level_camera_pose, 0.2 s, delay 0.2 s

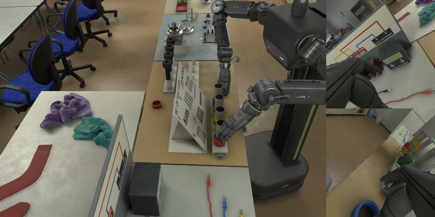R 292 1078 1333, 1 100 -1, -9 0 -100, 81, tips 12 -8 104, 18 87 105, 3 86 105, -11 87 102, -23 86 87. L 190 785 704, 0 100 0, 97 0 26, 81, tips 13 10 103, 18 -89 104, 3 -90 105, -11 -90 102, -24 -88 86. Base. Camera 1140, -5 67 74, 100 8 0
R573770583501600499491500400081t500500500i500500500m500500500r500500500l500500500 L548696426500600500597500526081t500500500i500500500m500500500r500500500l500500500 B500500500

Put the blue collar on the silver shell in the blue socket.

R570772588500600500490500400081m500501500 L547696426500600500597500526081
